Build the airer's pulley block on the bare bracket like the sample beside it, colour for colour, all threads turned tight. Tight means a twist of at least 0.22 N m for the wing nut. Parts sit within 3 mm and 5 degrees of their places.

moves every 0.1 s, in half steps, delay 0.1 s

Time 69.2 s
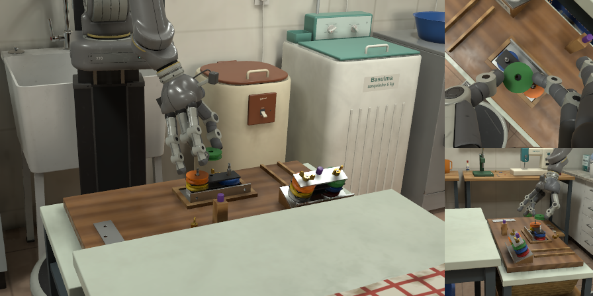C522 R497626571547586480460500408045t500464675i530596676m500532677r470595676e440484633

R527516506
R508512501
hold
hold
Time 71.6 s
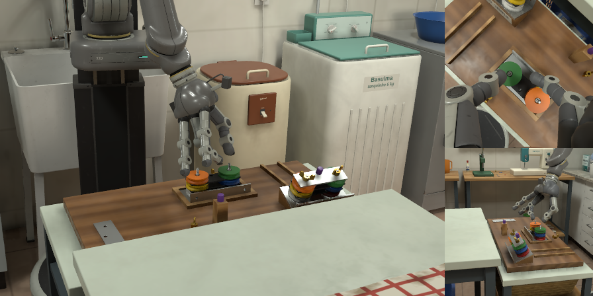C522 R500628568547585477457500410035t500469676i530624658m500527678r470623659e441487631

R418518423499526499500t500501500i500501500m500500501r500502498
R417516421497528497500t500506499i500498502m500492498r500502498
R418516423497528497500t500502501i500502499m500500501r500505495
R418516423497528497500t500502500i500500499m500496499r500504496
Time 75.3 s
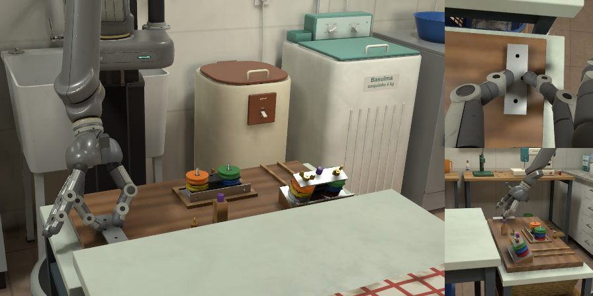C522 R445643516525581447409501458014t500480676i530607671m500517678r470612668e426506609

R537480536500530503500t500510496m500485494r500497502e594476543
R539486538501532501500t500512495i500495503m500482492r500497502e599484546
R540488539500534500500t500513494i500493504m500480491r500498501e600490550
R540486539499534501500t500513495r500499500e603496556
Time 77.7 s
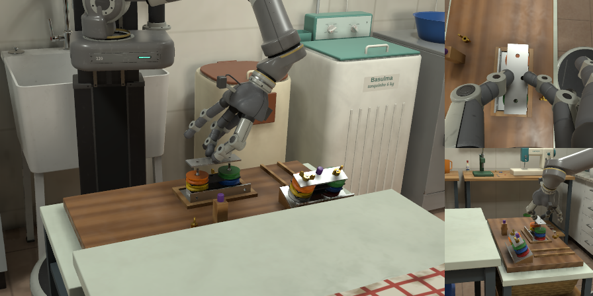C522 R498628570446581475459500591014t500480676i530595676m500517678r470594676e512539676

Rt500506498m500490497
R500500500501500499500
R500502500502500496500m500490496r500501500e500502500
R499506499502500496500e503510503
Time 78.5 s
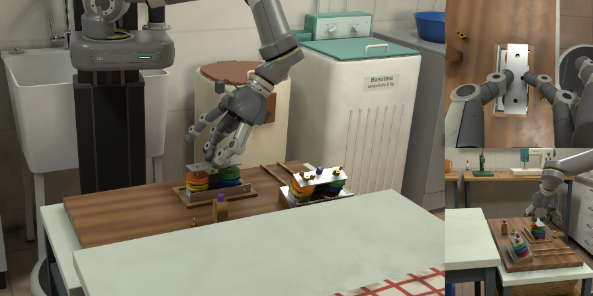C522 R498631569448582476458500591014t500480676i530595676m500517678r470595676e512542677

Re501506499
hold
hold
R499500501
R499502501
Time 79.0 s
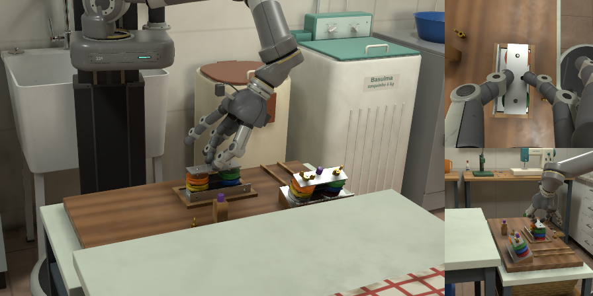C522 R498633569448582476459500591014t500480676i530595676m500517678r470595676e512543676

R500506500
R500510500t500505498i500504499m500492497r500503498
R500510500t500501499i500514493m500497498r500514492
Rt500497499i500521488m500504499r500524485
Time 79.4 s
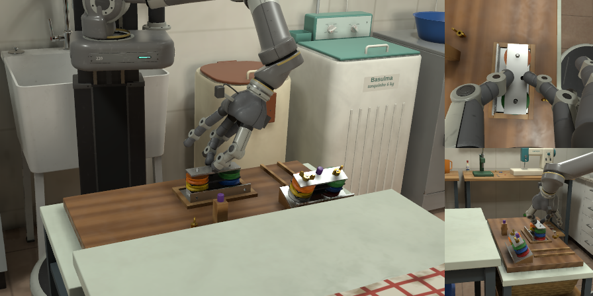C522 R498634569448582476458500591014t500480676i530596676m500517678r470596676e513544676

Rt500495500i500519488m500506500
Rt500495500i500516489m500507500r500514490
Rt500497500i500511491m500504500r500509493
Rm500501500
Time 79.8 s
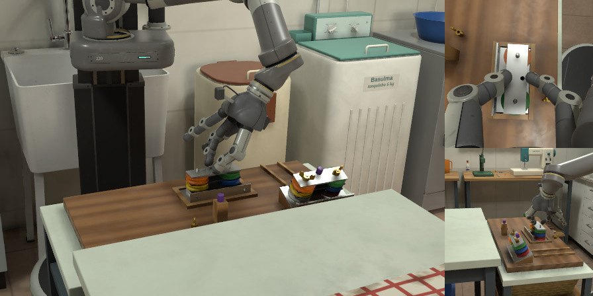C522 R498635570448582476458500591023t500476676i530618662m500522678r470619662e513544676

R500490500i500503497
R500470500501498499500
R498464504501490499500t500504500m500496500
R498474513503476497500
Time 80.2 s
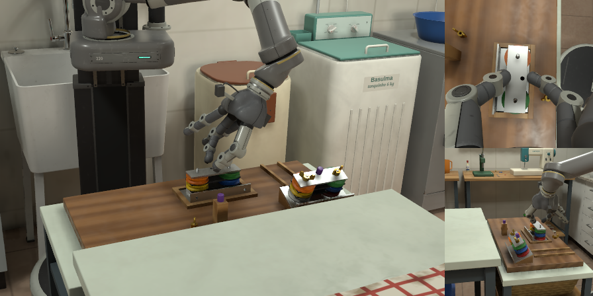C522 R498632569449582476458500591025t500475676i530624657m500523678r470625657e512542677

R500488518504460496500t500504500m500496500
R501500523504448496500t500503499i500499501m500496499r500499501
R498508525507442496500t500501500i500500501m500498500r500500499
R498510528507438496500t500504499i500498502m500494498r500498501
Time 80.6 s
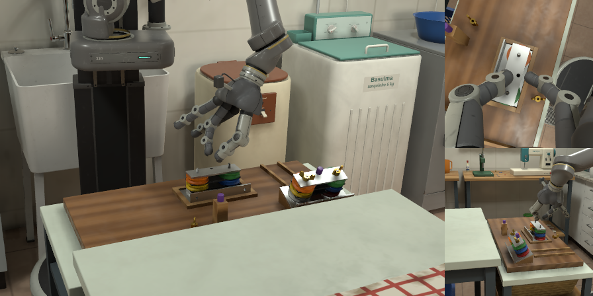C522 R498629573459585466434499575016t500479675i530625657m500519678r470624657e510531686

R497510527509434498500t500500501i500500499m500500501r500501499
R498512528510434499500t500503500i500499501m500496499r500500501
R498512525510434499500t500499501i500503497m500503501r500501499
R499512523510436499500
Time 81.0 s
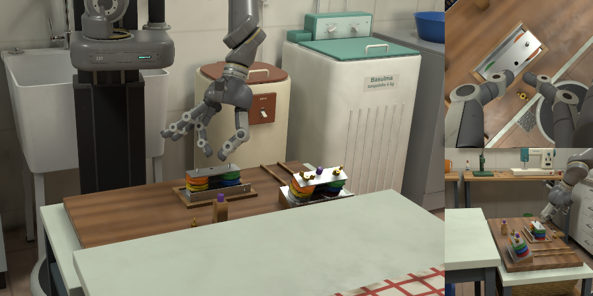C522 R498631579480588457406496534012t500480676i530621660m500516677r470625657e501511687

R499510523511436501500i500503497m500503501
R500510524510438502500i500504497
R502510520507444502500
R502510517507454502500i500502498
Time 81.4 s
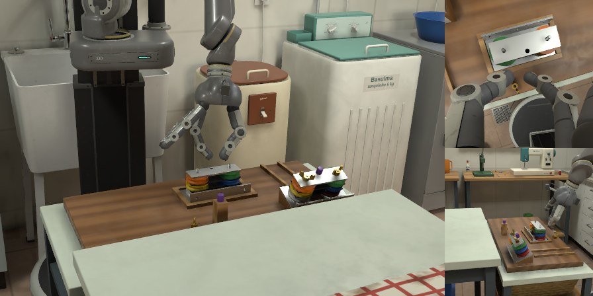C522 R498634584501591459401494484014t500480676i530623659m500518678r470624657e484492670

R501514513507468502500
R498520507504480502500
R500516503501490499500
R500508503501496499500
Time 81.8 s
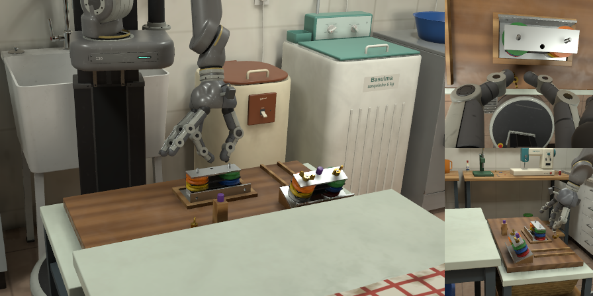C522 R499637587509592463409493458015t500480676i530625657m500518678r470624657e474488659

hold
hold
hold
R499488501500498500500
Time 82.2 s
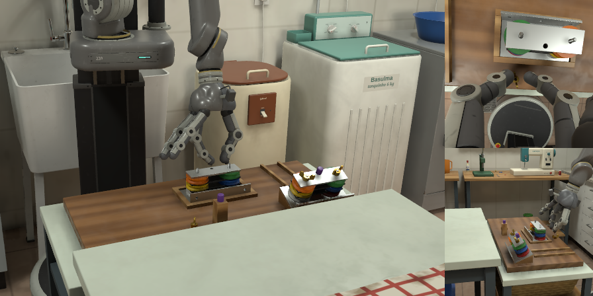C522 R499638587511593464410493457015t500480676i530625657m500518678r470624657e473488656

R495478507500492500500
R488492519500480500500
R483510523500472500500
R485514519500476500500
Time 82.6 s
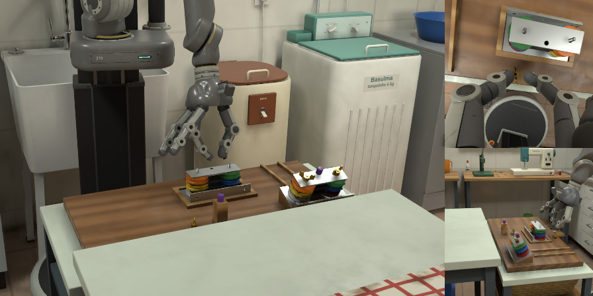C522 R497637590514593465415493447015t500480676i530625657m500518678r470624657e468485656

R492510515500482500500
hold
R499502501501498499500
hold
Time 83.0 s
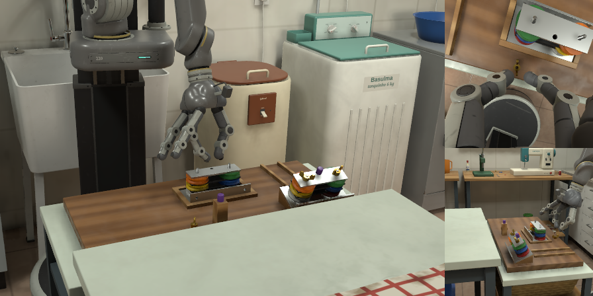C522 R496638593518592466422493438015t500480676i530625657m500518678r470624657e463484650

hold
hold
R500502500
R500512500500502500500
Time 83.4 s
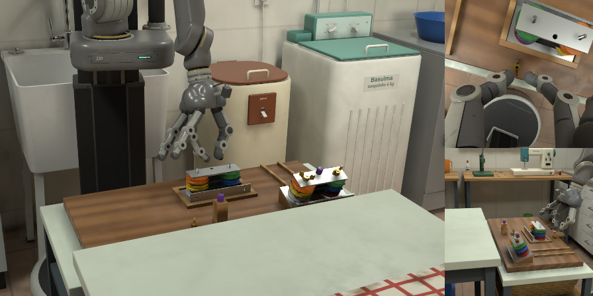C522 R496639593518593467422493438015t500480676i530625657m500518678r470624657e462484649

R500526500500504500500
R500536500500504500500
R500538500500504500500t500505500m500496500
R499528499m500495500
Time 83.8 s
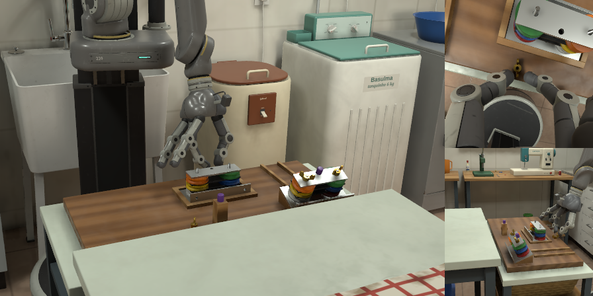C522 R496645593517593467420493440015t500480676i530625657m500518678r470624657e465487646

R500518500t500505500m500495500
R499510501t500505500m500495500
Rt500505500m500495500
Rt500505500m500495500
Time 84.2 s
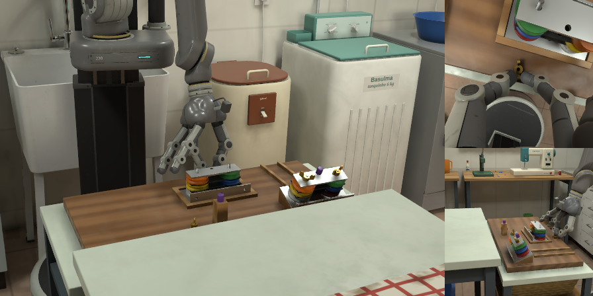C522 R496648593518592466420494441003t500486676i530625657m500512678r470624657e467490643

Rt500501500m500499500
Rt500504498i500497502m500493496r500499502
Rt500508496i500493506m500486493r500496504
R497504500t500511495i500493506m500483492r500493506
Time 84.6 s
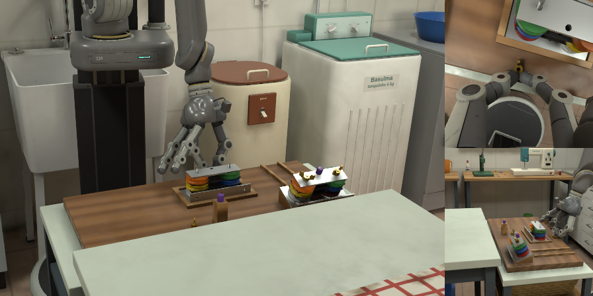C522 R496648593518592466420494441000t500487676i530623658m500510678r470624657e466490643

R497488500i500492506r500493506
R497466500i500492506r500492506
R500442497500494500500t500507497i500492506m500489495r500492506
R502430493500486500500t500504499i500492505m500494498r500492506
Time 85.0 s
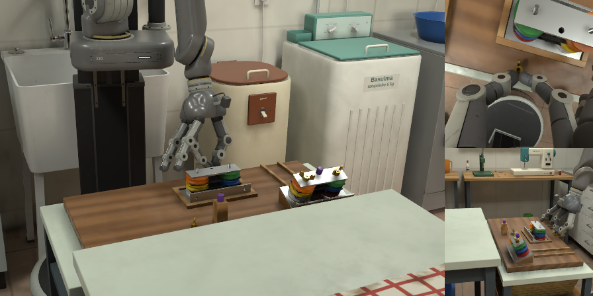C522 R496643593518593467420494440000t500488675i530613666m500509677r470615665e465488646

R502444485500478500500t500505498i500492505m500493497r500492505
R504466478501468501500t500506497i500492505m500491496r500492505
R506480473501464501500t500508497i500492505m500489495r500492504
R506486473500464500500t500508496i500493504m500487494r500492504
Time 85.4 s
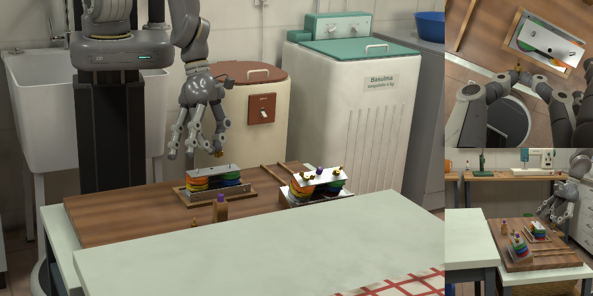C522 R497632589523593471433493426000t500488675i530604672m500510678r470606671e453481647

R506488476499464499500t500509496i500496502m500485493r500493503
R506490476501464499500t500510496i500498501m500484493r500493503
R507490472501458499500i500498501e435516448
R509488468501452499500e436520449
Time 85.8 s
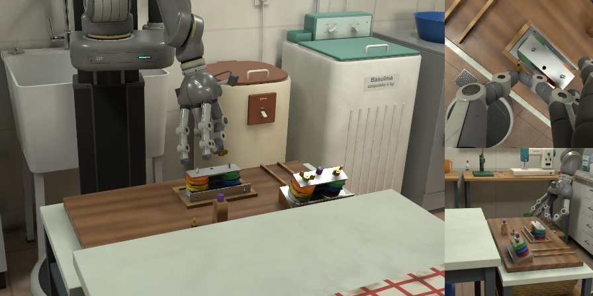C522 R498630584530593478457493410000t500488675i530598675m500509677r470597675e440482637

R509488465501448499500
R509488462501444499500
R510488459500444497500
R509490465500450497500
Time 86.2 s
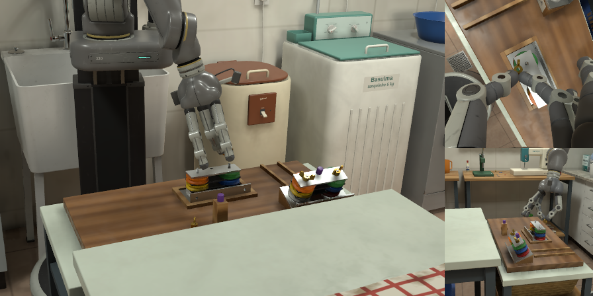C522 R500627576537593493497493400000t500488675i530597676m500509678r470595676e427488626

R507498475500462500500
R505510485500476500500
R503516492501488499500
hold
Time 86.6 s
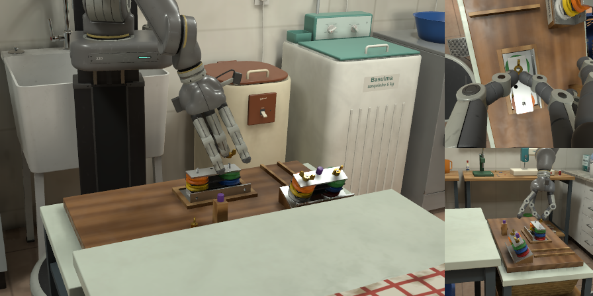C522 R502627571538593502522493403000t500488675i530597676m500509678r470595676e421495617

Rt500507497i500499500m500488495r500499501
Rt500504498m500494497
Rr500501500
R500502500r500502499
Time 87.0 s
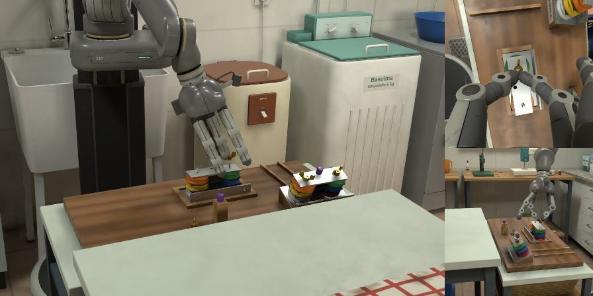C522 R502628571538592503523494403000t500488675i530596676m500510678r470595676e420497616

R503502500500498500500i500501499
R503504500
R503508500501500501500
R500510500
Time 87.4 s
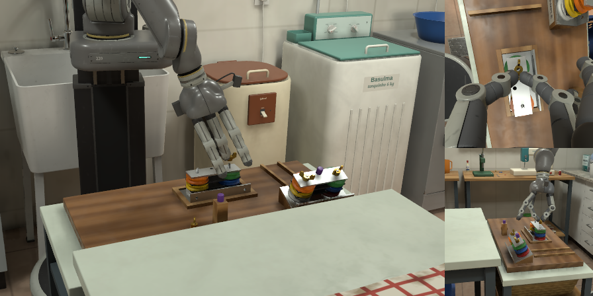C522 R502629571538593503524494403000t500488675i530597675m500510678r470596675e420497615

R500512500
R500512500
R500510500
R500508500
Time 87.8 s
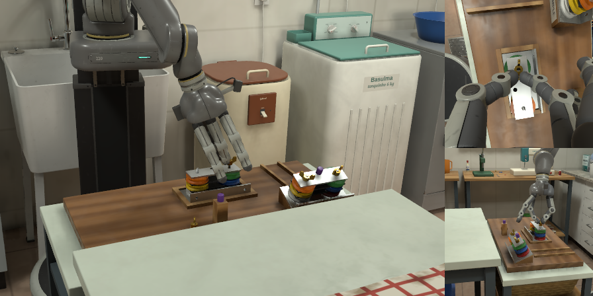C522 R502631571537593504523494403000t500488675i530597675m500510678r470597675e421499614

hold
R500502500
hold
hold
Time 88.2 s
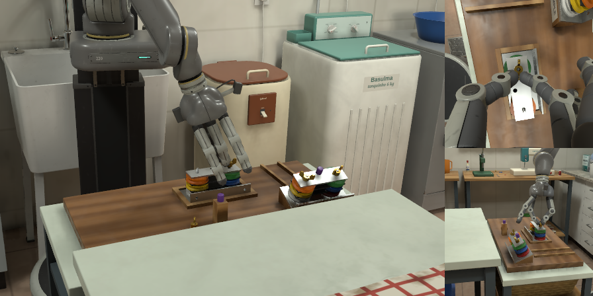C522 R502632571537593504523494403000t500488675i530597675m500510678r470597675e422499614

Rt500503499m500496498r500501500
Rt500501500m500499500r500501500
Rt500499500m500501500r500499500
Rt500498500m500503500r500499500
Rt500496500m500504500
Rt500493500i500505498m500506500r500506497
Rt500486500i500514492m500514500r500515492
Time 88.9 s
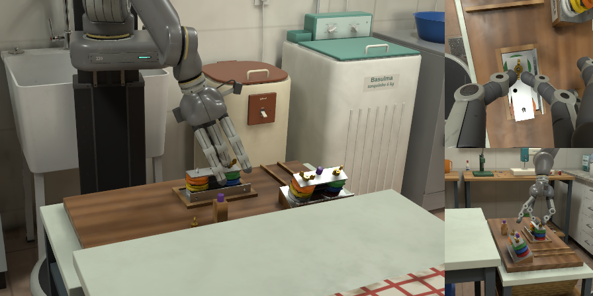C522 R502632571537593504523494403006t500484676i530597675m500514678r470597675e422499614

Rt500487500i500517490r500517490
Ri500516489r500516489
Ri500513491r500514490
Ri500510493r500510492
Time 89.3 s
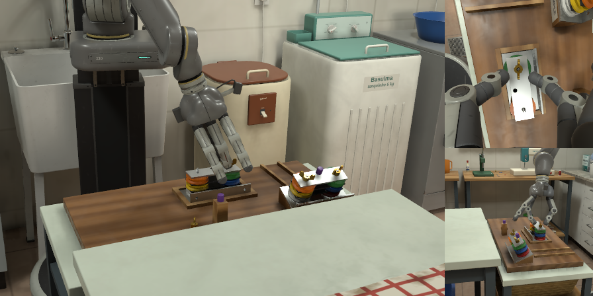C522 R502632571537593504523494403031t500472676i530615664m500526678r470615664e422499614

Ri500507495r500506495
Rr500502498
Rr500505496
R500502500500502500500i500501499
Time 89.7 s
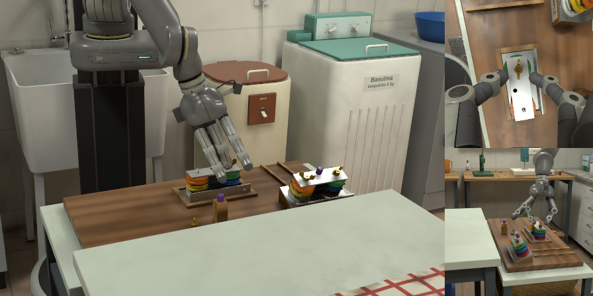C522 R502632571537593504523494403033t500470676i530624658m500527678r470621660e422499614

R501502501500506503500r500503497
R504500502499512508500
R507498502499522514500
R508500503500530518500
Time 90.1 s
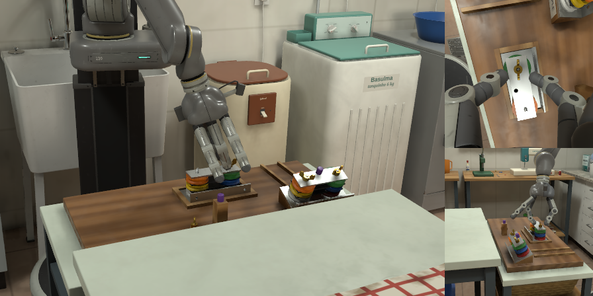C522 R503633571534594501516495401033t500470676i530625657m500527678r470625657e425498615

R508500503501538523500
R510500502504542526500
R513498502507544526500
R511500501507542526500
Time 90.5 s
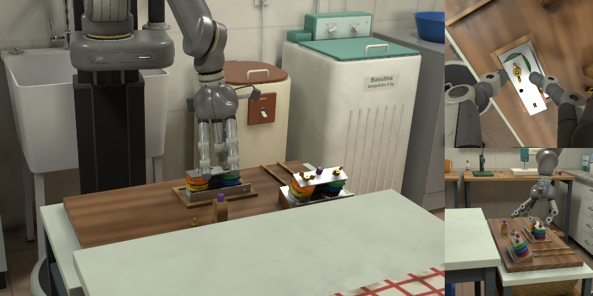C522 R504633572517598496487499401033t500470676i530625657m500527678r470625657e443494623

R508500501506534522500
R507502502506526516500
R503502500505518512500
R501500499504512507500
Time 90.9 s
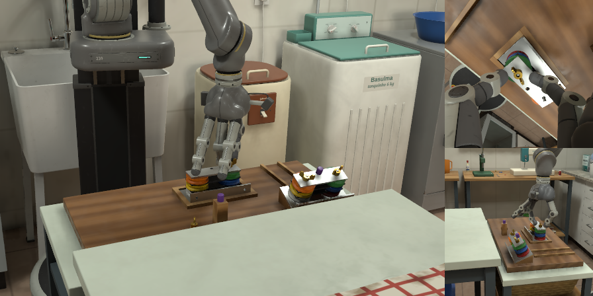C522 R506633572502600499464500407033t500470676i530625657m500527678r470625657e456496627

R502500496
R503502492
R507502486
R511500479
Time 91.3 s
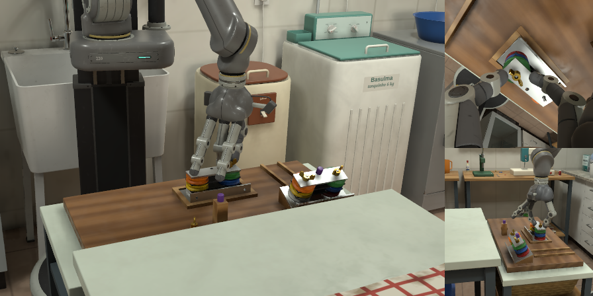C522 R506633571500600500460500408033t500470676i530625657m500527678r470625657e458498627

R512500468
R507500459
R490500458
R475500466t500502500
